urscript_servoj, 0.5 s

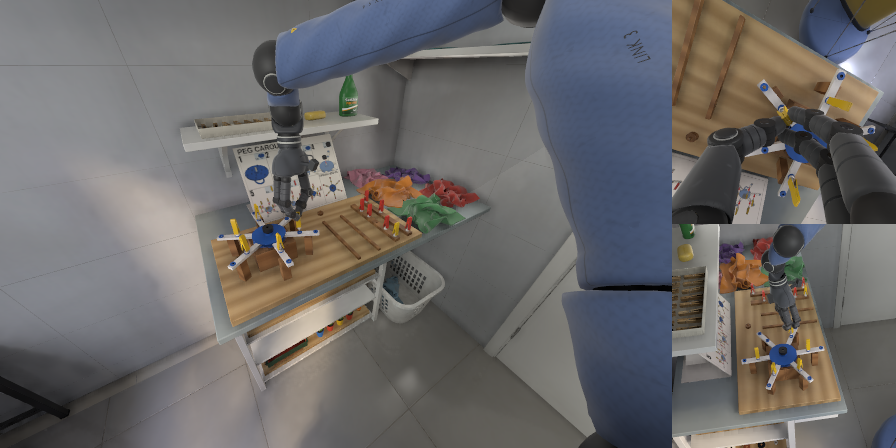R joints 130 16 -118 100 -68 42 37, 707 2 172, -14 2 -99, -68 72 11, 0, tips 0 -9 175, 15 14 178, -15 3 174. Torso joints 483. Base. Head -10 35. Camera 143 -18 516, 81 -14 -58, -17 -99 0
servoj([2.2623, 0.2854, -2.0651, 1.7449, -1.1908, 0.7417, 0.6445])
rq_move(255)
set_thumb([0.000, -0.009, 0.175])
set_index([0.015, 0.014, 0.178])
set_middle([-0.015, 0.003, 0.174])
set_torso([0.483])
set_base([0.000, 0.000, 0.0000])
set_head([-0.1715, 0.6100])

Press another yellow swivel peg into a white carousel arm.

servoj([2.2501, 0.2818, -2.0678, 1.7446, -1.1892, 0.7372, 0.6426])
set_thumb([0.000, 0.006, 0.168])
set_index([0.015, -0.005, 0.170])
set_middle([-0.015, -0.003, 0.172])
set_base([0.000, 0.000, -0.0001])
set_head([-0.1689, 0.6110])
